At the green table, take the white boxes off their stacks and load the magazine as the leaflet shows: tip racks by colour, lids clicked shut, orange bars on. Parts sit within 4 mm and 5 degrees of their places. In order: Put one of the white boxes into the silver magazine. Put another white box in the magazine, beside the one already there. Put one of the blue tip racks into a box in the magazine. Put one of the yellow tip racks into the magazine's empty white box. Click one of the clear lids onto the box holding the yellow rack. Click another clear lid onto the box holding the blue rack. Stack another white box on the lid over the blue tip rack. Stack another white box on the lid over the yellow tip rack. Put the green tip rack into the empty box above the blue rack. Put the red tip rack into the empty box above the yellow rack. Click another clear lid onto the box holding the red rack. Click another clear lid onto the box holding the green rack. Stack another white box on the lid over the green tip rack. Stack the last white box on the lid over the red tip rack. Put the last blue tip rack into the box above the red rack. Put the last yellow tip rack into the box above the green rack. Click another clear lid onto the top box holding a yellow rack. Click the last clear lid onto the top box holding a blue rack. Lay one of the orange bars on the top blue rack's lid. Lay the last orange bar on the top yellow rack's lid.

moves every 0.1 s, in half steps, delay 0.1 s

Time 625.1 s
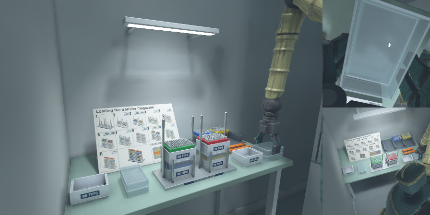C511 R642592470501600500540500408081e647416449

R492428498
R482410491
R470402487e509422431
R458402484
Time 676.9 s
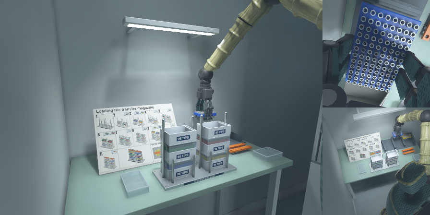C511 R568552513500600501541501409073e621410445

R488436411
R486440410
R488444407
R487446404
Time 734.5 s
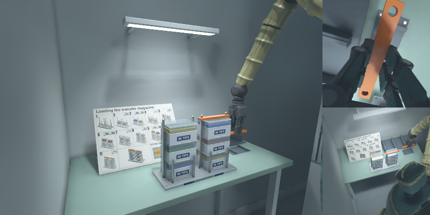C511 R609572493500600501540500409021e642409445

R466402475
R457408467
R447414459
R440422452500500500500
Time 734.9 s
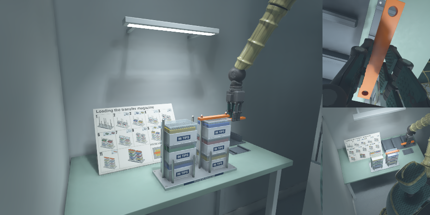C511 R600552486501600501540500409021e641395432

R434432447
R428438445
R427446443
R424452440
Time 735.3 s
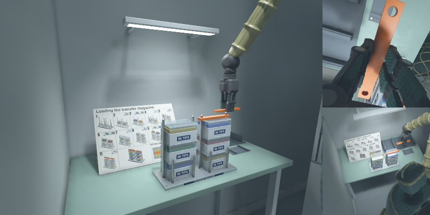C511 R586539475501600501540501409021e634385420

R420458438
R419462437
R419468437
R418472435
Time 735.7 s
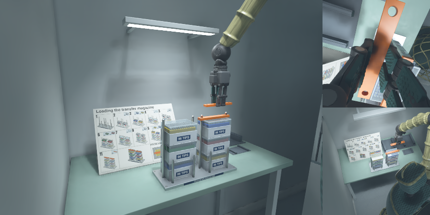C511 R569531461501600501540500409021e624379411

R415476435
R415480435
R416484434
R414488433
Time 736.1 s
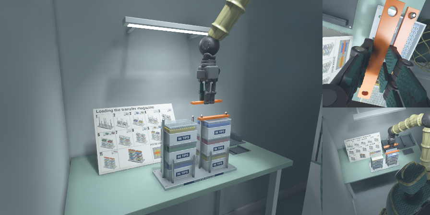C511 R551526447501600501540500409021e613376402

R414494433
R413498434
R413504434
R417512436
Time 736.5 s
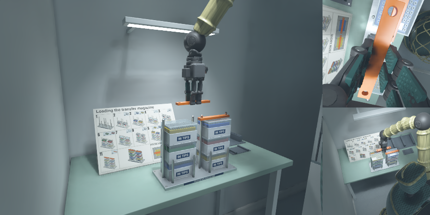C511 R533526433502600501540500409021e599375395

R427524443
R441532455
R466532475
R488526493
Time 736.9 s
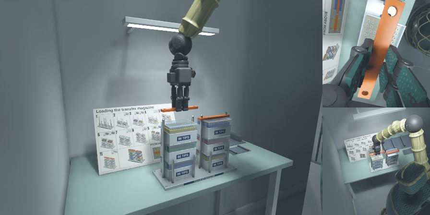C511 R520532424502600501540500409021e587379393

R499516497
hold
hold
hold
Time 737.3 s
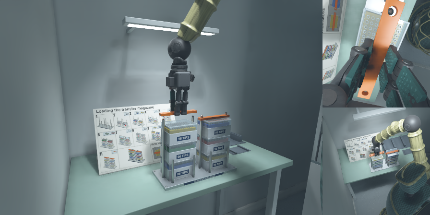C511 R520534423501600500540500409021e585380394

R500508500
R502518501
R500524500
R501524498
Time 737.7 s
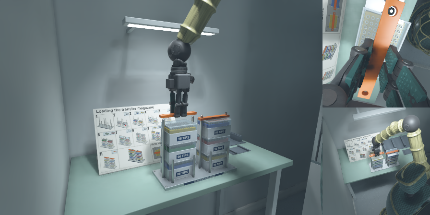C511 R520537423501600500540500409021e583381395

R501524498
R500522500
R500520500
R500518500
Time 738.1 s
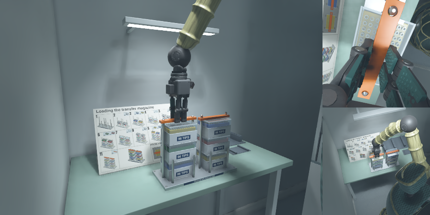C511 R520542423501600500540500409021e580383396

hold
hold
hold
R500504500500500500515
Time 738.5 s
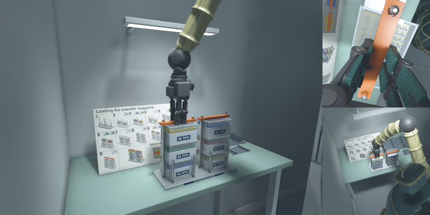C511 R520543423501600500540500409021e579384397

hold
hold
hold
R501496498
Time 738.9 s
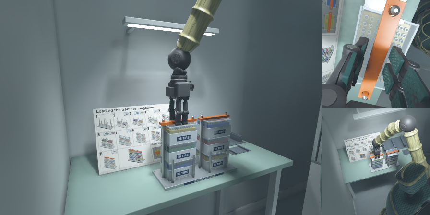C511 R520543423501600500541500409036e579384397

R501484498
R502464501500500500540
R504438505500500500540
R513424517500500500540
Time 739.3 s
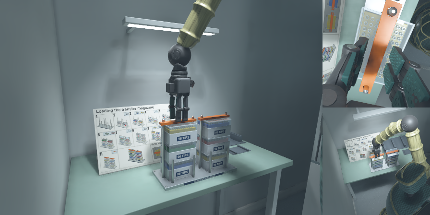C511 R521536424501600500540500409052e585380395

R529422538500500500540
R542436555500500500536e568478503
R545458562e556488512
R536478552
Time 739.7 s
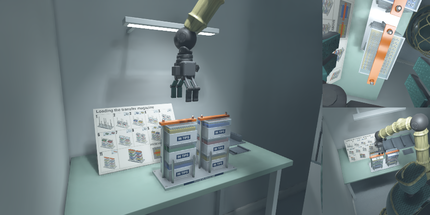C511 R527523433500600501540500409111e597376394

R525492536
R514498520
R506500506501500498500
R500500500
